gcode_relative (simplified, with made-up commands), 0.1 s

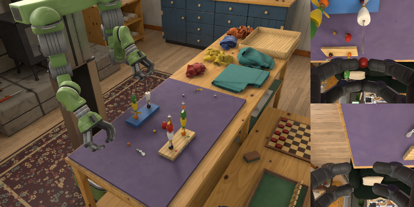R 532 -371 964, 62 0 -78, 0 100 0, 30, tips 18 -23 131, 18 23 131, -18 23 131, -18 -23 131. L 423 60 1032, 63 -5 -78, 7 100 0, 10, tips 18 14 130, 18 -12 130, -18 -7 131, -18 6 130. Base. Camera 1180 -847 1679, -52 64 -57, 81 59 -7

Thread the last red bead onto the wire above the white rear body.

T1 G91 G1 X0.0 Y0.0 Z0.0 A0.0 B0.0 C0.0 S29.7
T2 G91 G1 X0.1 Y-0.2 Z-3.9 A0.0 B0.0 C0.0 S6.7
